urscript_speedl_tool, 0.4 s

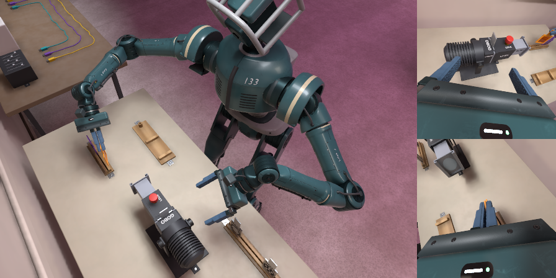R -391 854 613, 26 68 -69, -93 0 -36, 3. L -11 787 367, -79 58 -19, -23 0 97, 109. Base. Camera 1008, 0 79 61, 100 0 0

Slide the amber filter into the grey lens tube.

speedl(in_tool([0.104, -0.057, -0.012, -0.52, 0.00, 0.48]), a=5) # right
rq_move(254) # right
speedl(in_tool([0.000, 0.000, 0.000, 0.00, 0.00, 0.00]), a=5) # left
rq_move(1) # left
set_base([0.000, 0.000, 0.000])
